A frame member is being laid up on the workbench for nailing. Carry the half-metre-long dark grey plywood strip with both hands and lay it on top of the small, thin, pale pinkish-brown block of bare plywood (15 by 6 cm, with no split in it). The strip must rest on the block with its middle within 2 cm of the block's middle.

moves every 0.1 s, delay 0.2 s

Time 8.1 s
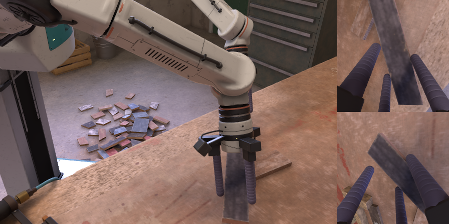C532 R546634369514591461403520514073e448533392 L557634451511589455405523521069e491546554

R541506494500486499500 L516505495499488499500
R531508497499489499500 L512507496499490499500
R520510499499491499500 L509509498500493499500e498518489
R509506501 L505506500e499515493
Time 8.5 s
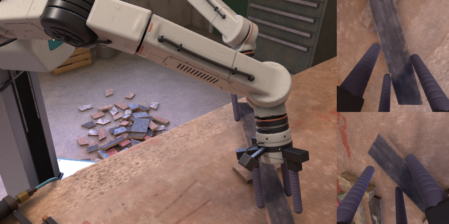C532 R565638366519591463402521500073e459545400 L564638449518589457403523507069e490550547

R502500502 L502501501499497499500
R499497502
hold
R498498502500496500500
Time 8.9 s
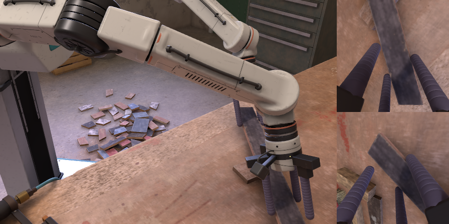C532 R568640366521591463402521497073e461549401 L565640448519588457403524505069e490552546

R498503503 L501501502
R498508504 L501506503
R498508503 L500506503
R498504503 L501503502
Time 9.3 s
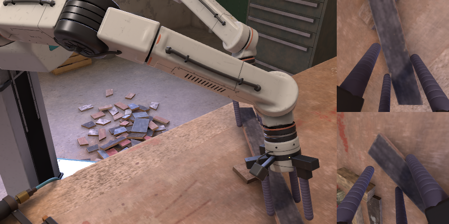C532 R568642366521591463402522498073e462550401 L565642449519588457403524505069e490553546

R497501502 L501500502
hold
hold
R498499502500496501512 L501498501500498500510
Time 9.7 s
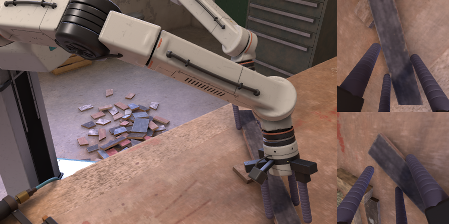C532 R568643366521591463402522498073e462550401 L564644449519588457403524505069e490554546

hold
hold
hold
R499496501500498500514 L498497501499499500514
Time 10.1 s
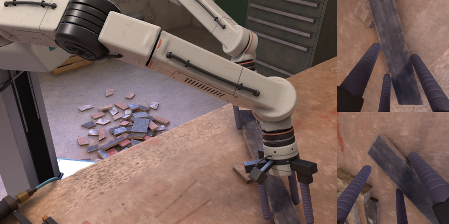C532 R567644366521591464402521496085e461551401 L565643449519588458403524505079e490554546

R498488502 L498489502
R496477503 L497478503500499500500
R491464505 L492464506
R484454508e486468495 L485455511
